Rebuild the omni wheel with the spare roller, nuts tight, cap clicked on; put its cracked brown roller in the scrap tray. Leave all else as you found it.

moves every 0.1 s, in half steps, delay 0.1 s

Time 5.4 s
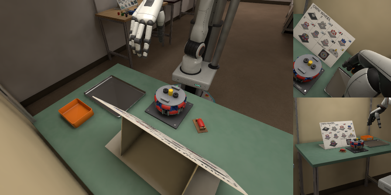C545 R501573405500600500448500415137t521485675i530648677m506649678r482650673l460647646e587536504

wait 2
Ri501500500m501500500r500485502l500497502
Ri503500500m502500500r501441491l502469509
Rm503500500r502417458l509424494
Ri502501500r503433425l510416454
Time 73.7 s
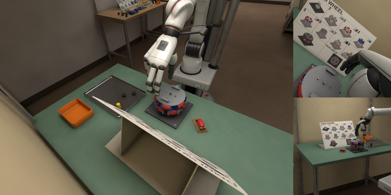C545 R515603371499600500439499421111t521501677i533632678m509632678r486557593l470556584e577536493

R524504484m500501500
R508500496
hold
hold
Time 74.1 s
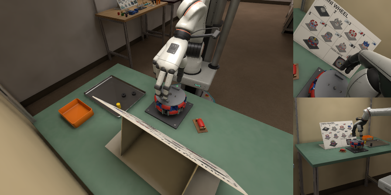C545 R520603368500600500438500422112t521500677i533632678m509633678r486557593l470556584e577536492

hold
hold
R500516500498500502500t500501500m500499500
R500532500t501506501i500498500m500497500r500500499l500500499
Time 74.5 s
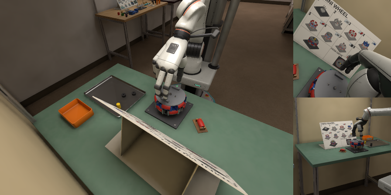C545 R519604368500600500438500422112t521500677i533632678m509633678r486557593l470556584e577536492

R500538500t500501500i500499500m500499500r500500501l500500501
R500532500t500505500i500498500m500497500r500500499l501500500
R500518500t500498499i500501500m500501500r500500501l500500501
Ri500501500
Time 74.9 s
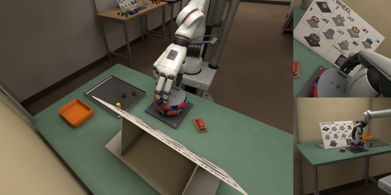C545 R519611367499600499438499422107t521503677i533631678m509631678r486557593l470556584e577536492

hold
Rt500504500i500498499m500497500
Rt500506500i500496499m500495500
R500504502t500502500i500495500
Ri500498501m500499501
Rt501514501i500493501m500494501r500500498l501500498
Rt501527500i499487501m500489500r500500496l501501496
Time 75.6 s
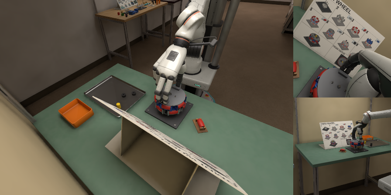C545 R519611367498600499438498422106t521503676i533629678m509630678r486557594l469556585e577536492

Rt502537498i499482500m500483499r500500496
R500500502r500500496l501501496
R500494502t502535498i499482500r500500496l501501497
R500484502r500501496l501501497
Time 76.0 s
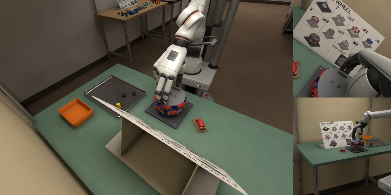C545 R520611367499600499438498422103t521505677i534628678m509629678r486557588l470557579e577536492

R500474502r500501496l500501497
R500470502
R500472502r500501496l500501497
R500480502
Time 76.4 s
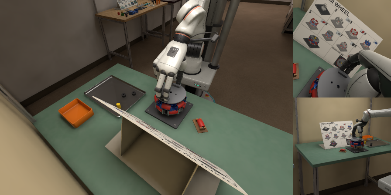C545 R520606367499600499438499422102t521505677i534628678m509629678r486558584l469559576e577536492

R500490502r500501496l500501497
hold
Rr499502498
R502496500
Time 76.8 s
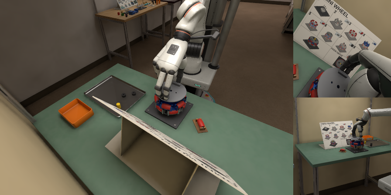C545 R520605367499600499438499422102t521505677i534628678m509629678r486560580l469560573e577536493

R512488492
R528482484
R552486471500498500500
R573494457500496500500
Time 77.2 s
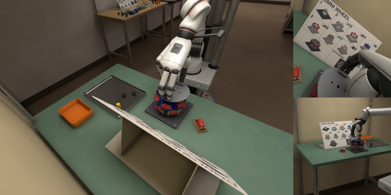C545 R526602363499600499438499421102t521505677i534628678m509629678r486560580l469560573e577536491

R583498449
R587498449500496500500
R587496449
R587498449498496498500
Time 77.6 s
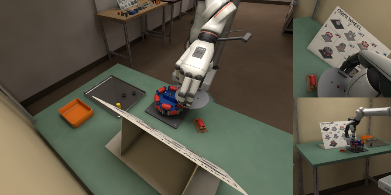C545 R545602352499600500440499420102t521505677i534628678m510629678r486560580l469560573e577536485

R585500449498496498500
R585500449
R585506449498496498500
R583518451
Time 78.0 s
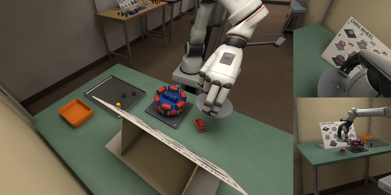C545 R564603340499600499442499419102t521505677i534628678m510629678r486560580l469560573e579538475

R577532455500496498500
R573546457500496500500
R561564465498496500500
R546578475498496498500
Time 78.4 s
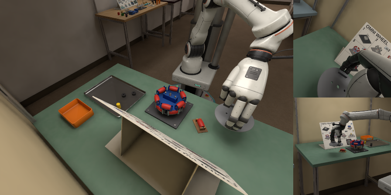C545 R580614331498600500444499417102t521505677i534628678m510629678r486560580l469560573e583542464

R528582484498496498500
R516580492
R506562498498498498500
R500540502498498498500
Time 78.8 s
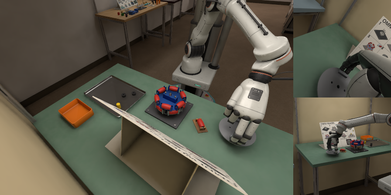C545 R584630328499600500445499416102t521505677i534628678m510629678r486560580l469560573e584543460

R498524502
R498516504
R498506502498500500500
hold
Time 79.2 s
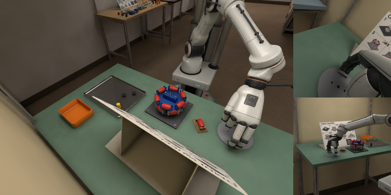C545 R584635328499600499446499416102t521505677i534628678m510628678r486560580l469560573e584544459

R500500504
hold
Rt502526499i499487500m499488499
Rt501509500i500496500m500496500
Rt500499500i500501500m500501500
Rt500499500i500501500m500501500
R500500502t500498500i500501500m500502500
Rt500498500i500502500m500502500
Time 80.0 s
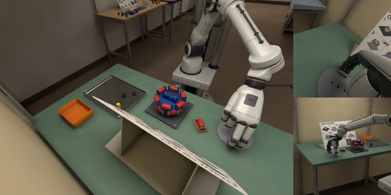C545 R584635328499600498446498416109t521501676i534631678m509631677r486560580l469560573e584544459

hold
Rm500502500
R498496502t500499500i500499500
R498480502i500499500m500502501
R498456502t500504500i500497500m500497500r500497514l501496512
R494428506500502500500t500510500i500492500m499490500
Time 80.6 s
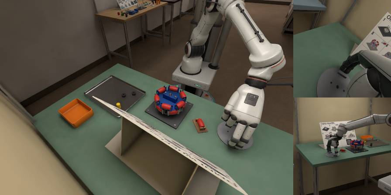C545 R584631328499600499446499416109t521501676i534630678m509632678r486559583l469558576e584543460

R486412512t500514500i500488500m499488500
R470408522500502500500t500513500i500488500m500488500
R454416529502504500500t500512500i500488500m500488500
R437432537t500511500i500488500m500488500
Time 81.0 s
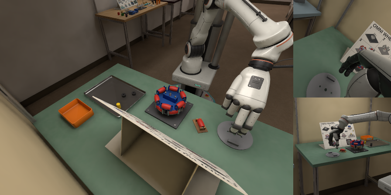C545 R579615331499600498444498417080t521516676i534617678m509618678r486557593l470556585e583542464

R429448545500502498500t500510500i500488500m500488500
R419462551500504500500t500509500i500488500m500488500
R415472553502504500500t500509500i500488500m500488500
R415484553502504500500t500509500i500495500m500490500
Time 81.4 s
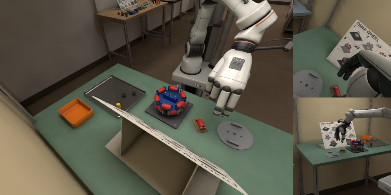C545 R561604342500600499442499418048t521530676i534599678m509600678r486557594l470556585e578538477

R413490555t500509500i500495500m500495500
R415494555502504500500t500501500i499497500
R413498555t501510498i499491499m500494498r500500497l501500497
R415500553500504502500t500502500i500499500m500499500r500499500l501500500
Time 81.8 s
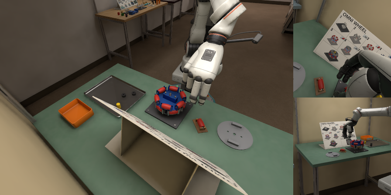C545 R542603353501600499440500420034t522538676i533592678m509593677r486557593l470556584e577536485

R415498555500504502500t500507499i500497499m500497499r500500499l500500499
R417498553502504502500t499498501i500504500m500502501r500500502l500500502
R421500549l500500501
R441506537i500503501m500502501
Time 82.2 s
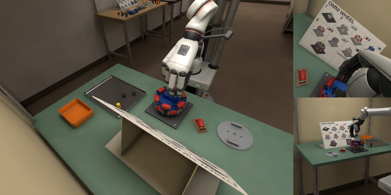C545 R524603364500600500439500421031t521541676i533593677m509593678r486557594l470555585e577536491

R464512523500502500500
R484510512t500499500
R496502506502502502500
hold
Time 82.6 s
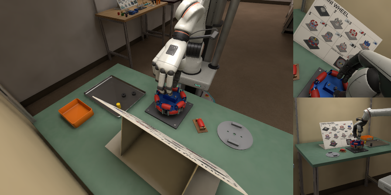C545 R519605367501600500438500422033t521540676i533594678m509593678r486557594l470555585e577536492

R500498500
hold
hold
R500518502
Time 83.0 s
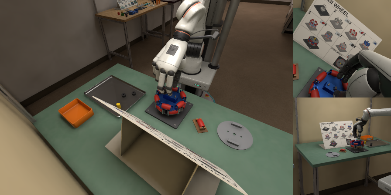C545 R519605367500600500438500422033t521539676i533594678m509593678r486557594l470555585e577536492

R500536502
R500542502
R500536502
R498532502
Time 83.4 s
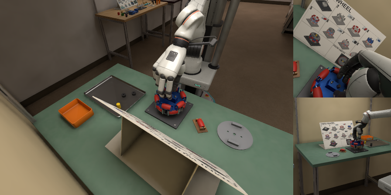C545 R519612367500600501438501422033t521539676i533594678m509593678r486557594l470555585e577536491

R500528502
R500514502
R500504502
hold
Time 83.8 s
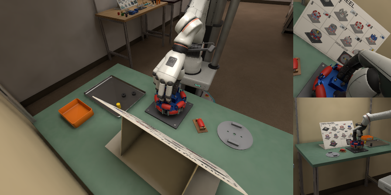C545 R519617367500600500437500422033t521539676i533594678m509593678r486557594l470555585e576536490

Rt500502500i500497500m500497500
Rt500508500i500491500m500491500
Rt500511500i500487500m500488500
Rt500511500i500492500m500493500
Rt500500499i500498499m500498499
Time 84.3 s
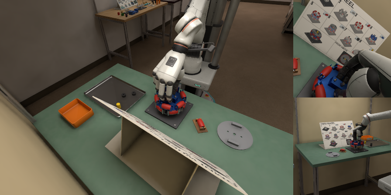C545 R519617367500600500437500422020t521546677i534586679m509586679r486557594l470555585e576536490

Rt501511496i499494497m500494496r500500498l501500498
Rt502522492i498488495m499488494r500500496l501500496
Rt503531489i497485495m499485493r500500496
Rt503530489i497485495r500500496l501501496
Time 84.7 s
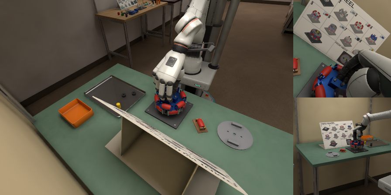C545 R519617367500600500437500422017t521547676i534584678m509585678r486557591l470556582e576536490

R500492502r500500496l501501496
R500484502r500501496
R500472502m499485493r500501496l500501497
R500460502r500501496l500501497
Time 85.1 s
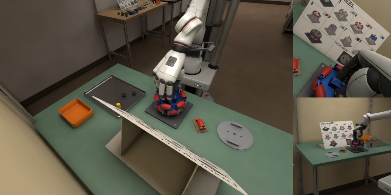C545 R519616367500600500438500422016t521547676i533584678m509585678r486557586l470557578e576536490

R500454502
R500454502r500501497l500501497
R500458502
R500462502r499502498l500501498
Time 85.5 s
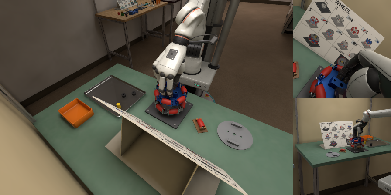C545 R519607367500600500437500422016t521547676i533584678m509585678r486558582l469558574e577536492

R500476502
hold
Rr500502499
hold
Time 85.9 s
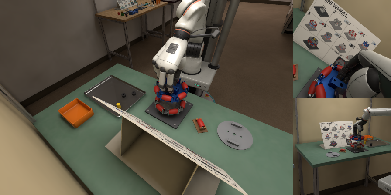C545 R519603367500600500437500422016t521547676i533584678m509585678r486560580l469559572e577536492

R498494502
R484492510
R464490517
R438490529498502500500
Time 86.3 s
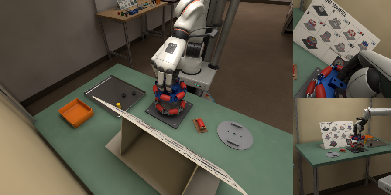C545 R517603368500600500438500422016t521547676i533584678m509585678r486561580l469559572e577536492

R419494539
R411496543500502500500
R407496543
R405496543500504502500
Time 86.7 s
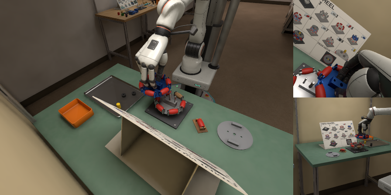C545 R499602376501600500437500423016t521547676i533584678m509585678r486561580l469559572e575536491

R407496545
R409496545
R407494543500502502500
R405498543500504502500
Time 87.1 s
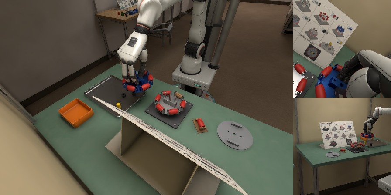C545 R476602386500600500435500424016t521547676i533584678m509585678r486561580l469559572e569537486

R407500543
R411506543
R411512543500502502500
R411524541500504502500
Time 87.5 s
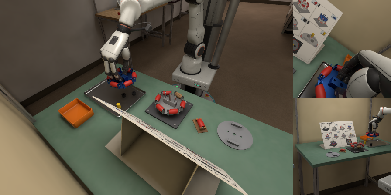C545 R456605395500600500434500425016t521547676i533584678m509585678r486561580l469559572e559539482

R415534539
R425550535500502502500
R440562529500504502500
R458574521
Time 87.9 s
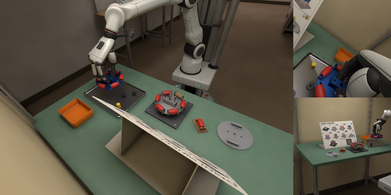C545 R440614402501600500433500426016t521547676i533584678m509585678r486561580l469559572e550542480

R474576514
R490560508
R498540504
R502522500
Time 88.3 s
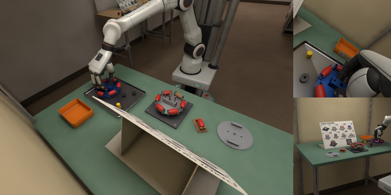C545 R434630405500600500432500426016t521547676i533584678m509585678r486561580l469559572e544545478

R504514500
R502504500
hold
hold
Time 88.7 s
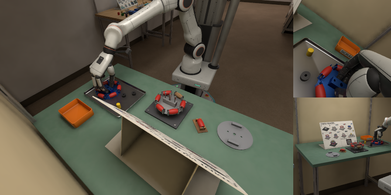C545 R434632404500600500432500427016t521547676i533584678m509585678r486561580l469559572e543545478

hold
hold
R504496500
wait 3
R502498502t502515495i499492497m500492497
Rt500499500i500499500m500499500
Ri500501500m500501500
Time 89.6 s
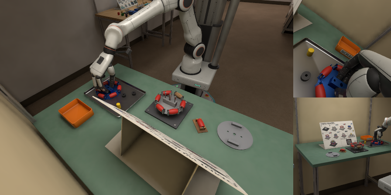C545 R435633404500600500432500427018t521546676i534585678m509585678r486561580l469559572e544545478

Rt500499500i500502500m500502500
Rt500499500i500502500m500502500
Rt500498500i500503500m500503500
Rt500494500i500507500m500506500r500497504l500500503
Rr500496505l500498505
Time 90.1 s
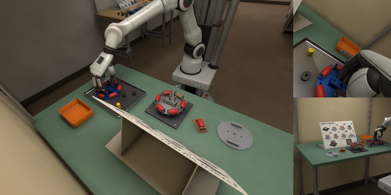C545 R435632404500600500432500427027t521542676i534590678m509590678r486560581l469559573e544545478

Rt500497500r500497509l501497508
Rr500499507l501498507
R502486500r500500506l500500504
R502462500l500500502
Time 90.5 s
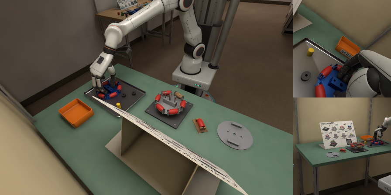C545 R435632404500600500432500427034t521539676i534594678m509593678r486557590l469556582e544545478

R508434500498502500500r500500503l501500502
R518412498496504502500
R538408493496504506500l501500502
R562414485496504506500r500500501l500499501
